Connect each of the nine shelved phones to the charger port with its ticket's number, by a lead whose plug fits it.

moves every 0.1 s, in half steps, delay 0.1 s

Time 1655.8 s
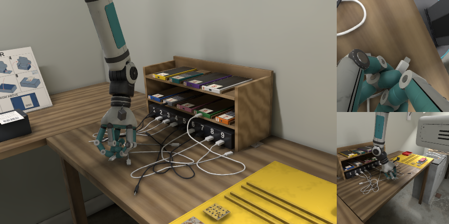C520 R454610465488588455424521561010t500491632i479507590m510515631r512501616l510490615e439458470

Re503502504
Rm498495496e504502505
R501500498t500506496e504502505
Re504502505
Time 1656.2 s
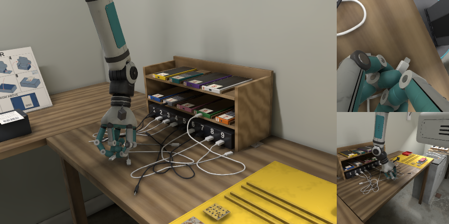C520 R454610465488588455424521561010t500491632i479507590m510515631r512501616l510490615e439458471

Re504500505
Re504500505
Re504500505
Re504500505
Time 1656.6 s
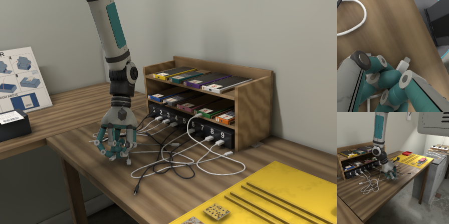C520 R454610465488588454424521561010t500492632i479507590m511515631r512501616l510490615e440458472

Re503500504
R499498497m498496497e500500504
Re501500503
R498496499
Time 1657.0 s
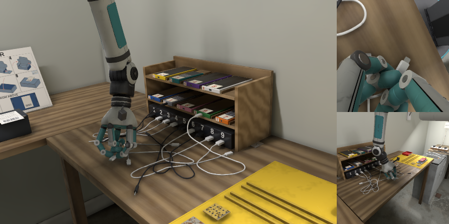C520 R454610465488588454424521561010t500492632i479507590m511515631r512501616l510490615e441457473

hold
R499498497
hold
hold
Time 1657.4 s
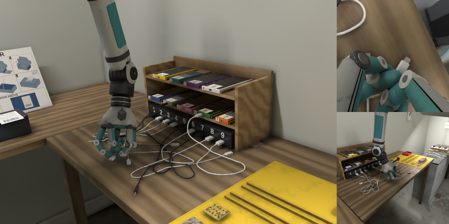C520 R454610465488588455424521561010t500492632i479507590m511515631r512501616l510490615e441457473

hold
hold
hold
R503494499500492500500
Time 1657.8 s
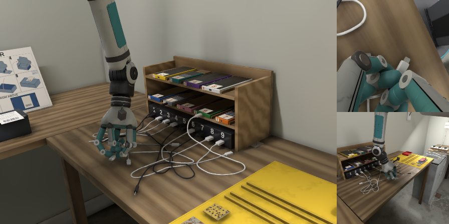C520 R454610465488588455424521561010t500492632i479507590m511515631r512501616l510490615e441457473

R508490502500484500500t500506496
R511486504500474500500
R514484503499466502500
R516482504499464502500
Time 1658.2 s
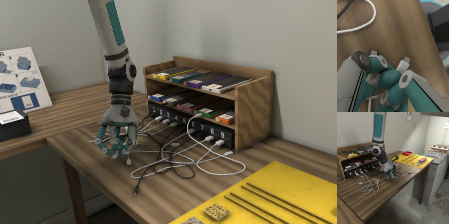C520 R456608466495588453415521549010t500493633i479507590m511516631r512501616l510490615e439455474

R515482506500464500500
R516482504500464500500
R516482504500464500500
R516482504500464500500
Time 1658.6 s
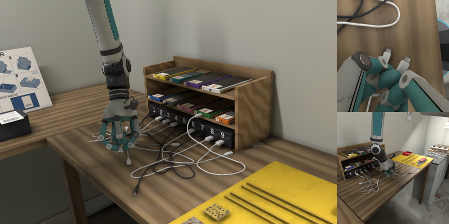C520 R460605468507588453405520524010t500493633i479507590m511516631r512501616l510490615e437451476

R515482506499464502500
R515484506501464503500
R516484509502464501500
R515484511500464500500
